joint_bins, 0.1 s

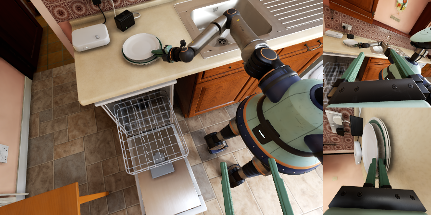R joints 99 104 -109 125 19 -79 2, 372 -612 458, 45 -77 -46, -24 39 -89, 7. L joints 78 28 -29 80 -39 87 -14, 393 65 775, -40 -92 -7, -84 33 43, 80. Torso joints 335. Camera 553 44 1148, -12 -43 -90, -93 38 -6

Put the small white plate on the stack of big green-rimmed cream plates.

131 128 135 123 144 128 116 60 128 128 128 128 128 128 128 255 128
